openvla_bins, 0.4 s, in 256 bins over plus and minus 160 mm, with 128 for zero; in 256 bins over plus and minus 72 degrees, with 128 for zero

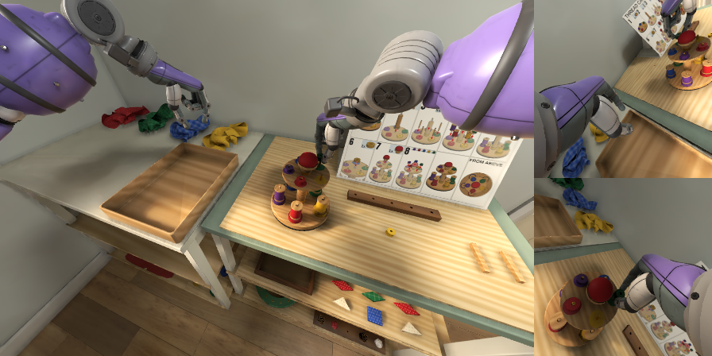R 135 -56 431, 0 73 69, -18 -68 72, 7, tips 16 32 124, 16 63 125, 7 45 64, -11 42 58. L -183 -146 454, 1 73 68, -77 44 -47, 18, tips 15 -24 124, 15 -70 125, 6 -43 74, -10 -40 66. Base. Head 20 43. Camera 436, 0 -73 -68

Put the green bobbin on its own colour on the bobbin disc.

128 132 130 128 129 127 0 128 128 128 128 128 128 128 128 128 128 128 128 128 128 128 128 128 128 45 128 128 128 128 128 128 128 128 128 128 128 128 128 128 128 128 128
